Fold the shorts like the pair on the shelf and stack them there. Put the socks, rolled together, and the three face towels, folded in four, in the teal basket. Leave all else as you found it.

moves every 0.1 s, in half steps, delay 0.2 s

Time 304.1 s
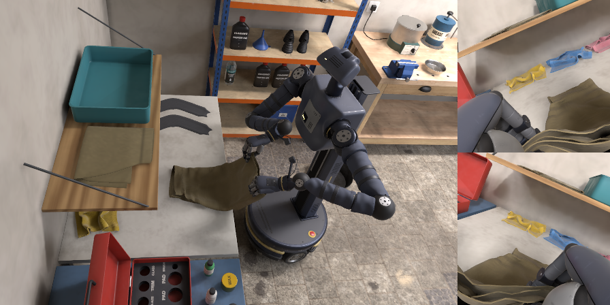C548 R561811524472589465407465486000t516538625i521551626m504548626r488547622l472549610e573822606 L566811485464589527593534511000t515465625i521449626m502451626r488453622l472451610e678765440

R502452500e499456496 L502452502e502458500
R500462500e500460502 L500460500e500458500
R500478500e503468508 L500478500e498466500
hold
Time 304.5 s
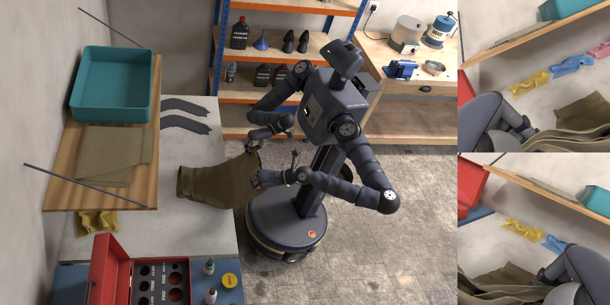C548 R561800524472589465407465486000t516538625i521551626m504548626r488547622l472549610e573812606 L566800485464589527593534511000t515465625i521449626m502451626r488453622l472451610e678756440

hold
hold
R500496500
hold
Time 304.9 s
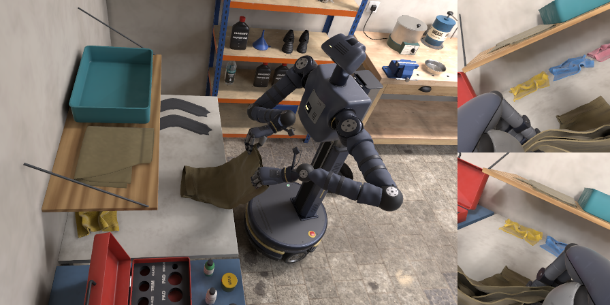C548 R561799524472589465407465486000t516538625i521551626m504548626r488547622l472549610e574811607 L566799485464589527593534511000t515465625i521449626m502451626r488453622l472451610e678754440

hold
hold
L500498500
hold
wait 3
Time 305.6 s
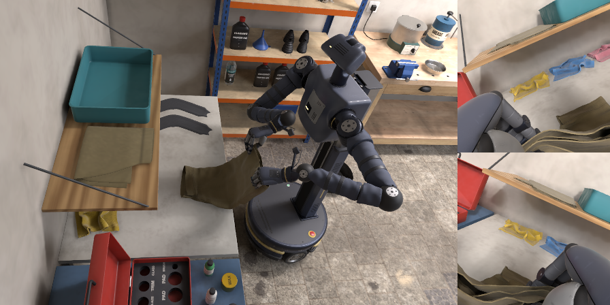C548 R561799524472589465407465486000t516538625i521551626m504548626r488547622l472549610e574811607 L566798485464589527593534511000t515465625i521449626m502451626r488453622l472451610e678754440

hold
R494500499502500498500 L494500501500500498500
R486500499501500496500 L486502501501500496500
R471504497501500492500 L471504497501500494500
R459508497500500490500 L460508495500500490500
R455512496502500487500 L455512496500500488500
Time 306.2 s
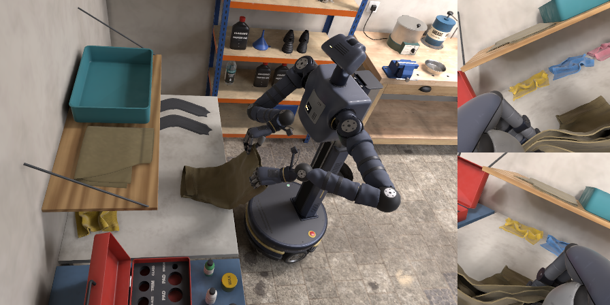C548 R558799524475590465406468485000t516538625i521551626m504548626r488547622l472549610e573810607 L563799485466590527594532511000t515465625i521449626m502451626r488453622l472451610e674756439

R455512496502500487500 L457512496502500487500
R457512498502500489500 L459512497502500489500e449518499
R459514497500500490500 L461514497500500490500e449516501
R461518497500500490500 L461518497500500490500e448514503
